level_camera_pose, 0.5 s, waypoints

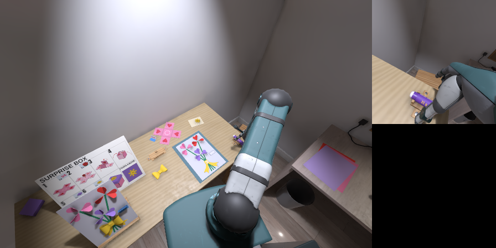R 386 872 612, -20 93 29, 81 -1 59, 71, tips 15 -12 123, 15 106 124, 6 44 76. Base. Camera 962, 0 78 63, 100 0 0
R596718403480593529581499559071t500500500i500500500m500500500 B500500500

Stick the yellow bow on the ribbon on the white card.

R589718400480594526577498564046t500518502i500483502m500500499
